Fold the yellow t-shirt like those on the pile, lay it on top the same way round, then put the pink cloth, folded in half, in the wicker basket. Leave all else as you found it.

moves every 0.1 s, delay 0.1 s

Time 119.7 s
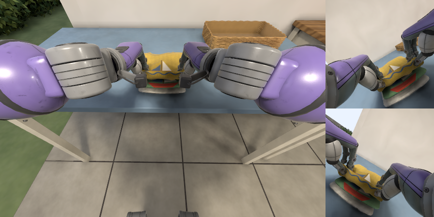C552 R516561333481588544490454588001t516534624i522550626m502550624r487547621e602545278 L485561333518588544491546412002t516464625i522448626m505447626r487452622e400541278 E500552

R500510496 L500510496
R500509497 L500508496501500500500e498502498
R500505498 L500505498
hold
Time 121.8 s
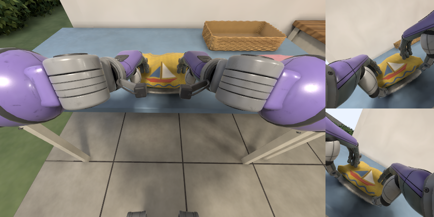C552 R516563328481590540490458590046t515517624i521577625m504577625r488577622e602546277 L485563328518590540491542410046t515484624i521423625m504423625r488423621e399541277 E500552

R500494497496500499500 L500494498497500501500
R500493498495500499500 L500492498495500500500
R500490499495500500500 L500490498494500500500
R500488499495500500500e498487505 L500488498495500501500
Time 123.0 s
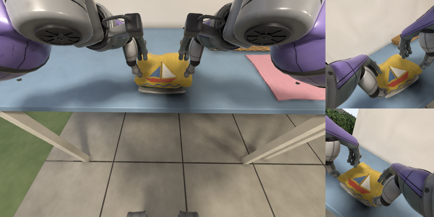C552 R516548326484597519490479597046t515517624i521577625m504577625r488577622e597533283 L485548326516597519490521403046t515484624i521423625m504423625r488423621e403528282 E500552

R500480505495500499500 L500480504494500501500
R500481505495500500500 L500481504495500500500
R500487503496500500500 L500488503497500500500
L500496502
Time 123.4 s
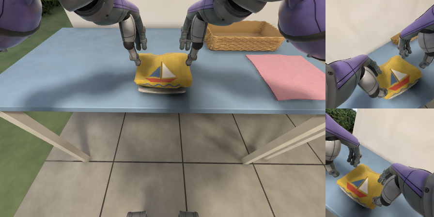C552 R516541328484598513490485598046t515517624i521577625m504577625r488577622e595529285 L485541328516598513490514401046t515484624i521423625m504423625r488423621e405524284 E500552

hold
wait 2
B501498500
B501495500
B502492500
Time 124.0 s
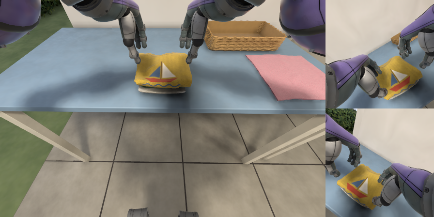C552 R516541328484598512489486598046t515517624i521577625m504577625r488577622e595529286 L485541328515598512490514401046t515484624i521423625m504423625r488423621e406523284 E500552

B502489499
R500500500 B503487499
B504484499
B505482500
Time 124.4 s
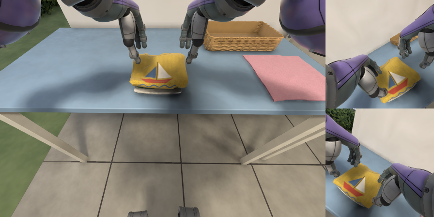C552 R516541328484598512489486598046t515517624i521577625m504577625r488577622e596529286 L485541328515598512490514401046t515484624i521423625m504423625r488423621e406523284 E500552

B505479500
B505477499
B506475499
B506472499
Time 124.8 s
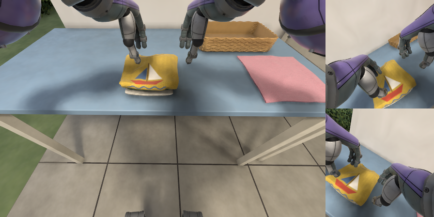C552 R516541328484598512489486598046t515517624i521577625m504577625r488577622e596529286 L485541328515598512490514401046t515484624i521423625m504423625r488423621e407523284 E500552

B507470499
B507468499
B508467499
B508466499
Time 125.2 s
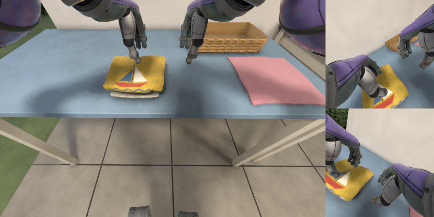C552 R516541328484598512489486598046t515517624i521577625m504577625r488577622e595529286 L485541328515598512490514401046t515484624i521423625m504423625r488423621e405523284 E500552

B508465498
B509462498
B509460499
B510459499
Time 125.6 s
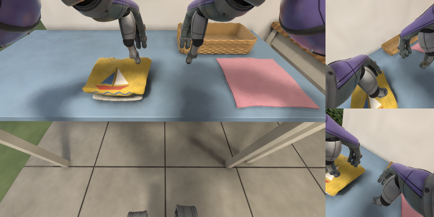C552 R516541328484598512489486598046t515517624i521577625m504577625r488577622e595529286 L485541328516598512490514401046t515484624i521423625m504423625r488423621e406523284 E500552

B510460499
B510459498
B509458498
B510457498
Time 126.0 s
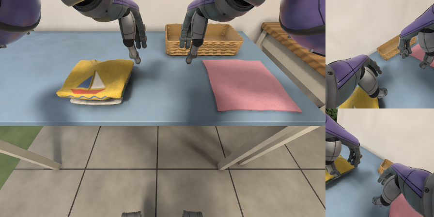C552 R516541328484598512489486598046t515517624i521577625m504577625r488577622e595529286 L485541328515598512490514401046t515484624i521423625m504423625r488423621e406523284 E500552

B510457499
B510457499
B510457499
B510459498
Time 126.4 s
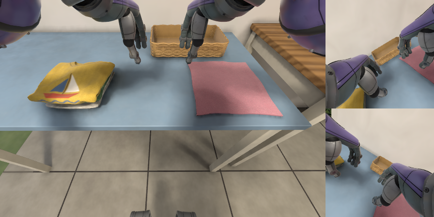C552 R516541328484598512489486598046t515517624i521577625m504577625r488577622e597529286 L485541328515598512490514401046t515484624i521423625m504423625r488423621e407523284 E500552

B510458498
B509459498
B509460499
B509462499
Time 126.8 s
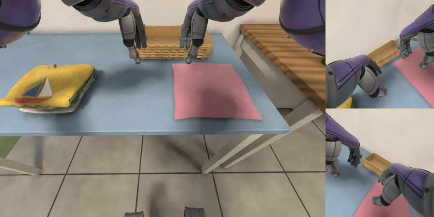C552 R516541328484598512489486598046t515517624i521577625m504577625r488577622e594529286 L485541328515598512490514401046t515484624i521423625m504423625r488423621e405523284 E500552

B509463499
B508463498
B508465499
B508467499
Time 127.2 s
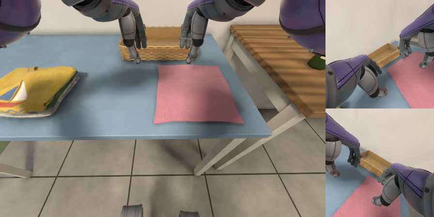C552 R516541328484598512489486598046t515517624i521577625m504577625r488577622e596529286 L485541328515598512490514401046t515484624i521423625m504423625r488423621e407523284 E500552

B507469499
B507471499
B506474499
B506475499
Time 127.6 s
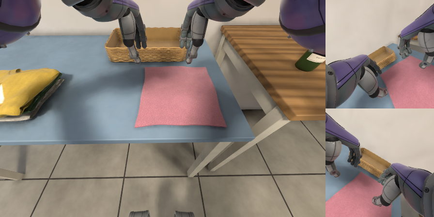C552 R516541328484598512489486598046t515517624i521577625m504577625r488577622e594529286 L485541328515598512490514401046t515484624i521423625m504423625r488423621e405523284 E500552

B505477499
B505480499
B504483499
B504485499
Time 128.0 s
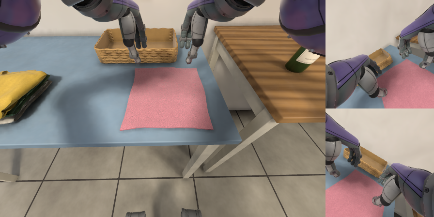C552 R516541328484598512489486598046t515517624i521577625m504577625r488577622e594529286 L485541328515598512490514401046t515484624i521423625m504423625r488423621e405523284 E500552

B503487500
B502490500
B501493500
B501496500
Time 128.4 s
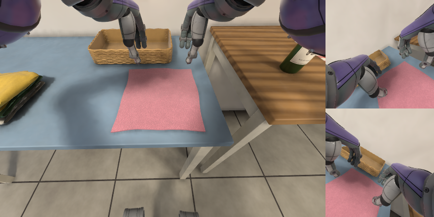C552 R516541328484598512489486598046t515517624i521577625m504577625r488577622e594529286 L485541328515598512490514401046t515484624i521423625m504423625r488423621e405523284 E500552

hold
hold
hold
hold
